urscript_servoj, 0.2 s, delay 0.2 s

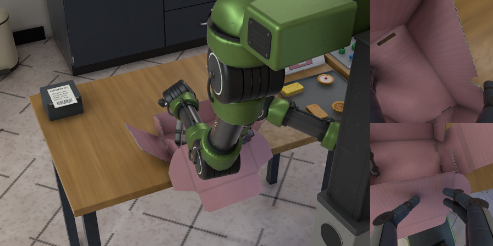R joints -36 -8 110 4 -65 125, 454 -23 868, 41 -28 -87, -21 -96 21, 44, tips 0 -31 145, 12 31 146, -12 30 147. L joints -14 18 70 31 -44 139, 643 31 819, 15 -13 -98, 74 -64 20, 126, tips 0 102 127, 12 -101 129, -12 -101 129. Torso joints 676. Base. Camera -666 764 2009, 69 -38 -62, -49 -87 -1
servoj([-0.6240, -0.1326, 1.9163, 0.0695, -1.1424, 2.1864]) # right
rq_move(165) # right
set_thumb([0.000, -0.031, 0.145]) # right
set_index([0.012, 0.031, 0.146]) # right
set_middle([-0.012, 0.030, 0.147]) # right
servoj([-0.2375, 0.3091, 1.2279, 0.5339, -0.7715, 2.4330]) # left
rq_move(0) # left
set_thumb([0.000, 0.102, 0.127]) # left
set_index([0.012, -0.101, 0.129]) # left
set_middle([-0.012, -0.101, 0.129]) # left
set_torso([0.676])
set_base([0.000, 0.000, 0.0000])

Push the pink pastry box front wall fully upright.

servoj([-0.5799, -0.0782, 1.8972, 0.1118, -1.2102, 2.1690]) # right
rq_move(160) # right
set_thumb([0.000, -0.034, 0.146]) # right
set_index([0.012, 0.030, 0.146]) # right
set_middle([-0.012, 0.031, 0.147]) # right
servoj([-0.2302, 0.2905, 1.2198, 0.6058, -0.7265, 2.3653]) # left
set_thumb([0.000, 0.104, 0.126]) # left
set_index([0.012, -0.102, 0.128]) # left
set_middle([-0.012, -0.101, 0.128]) # left
set_base([0.000, 0.000, -0.0002])
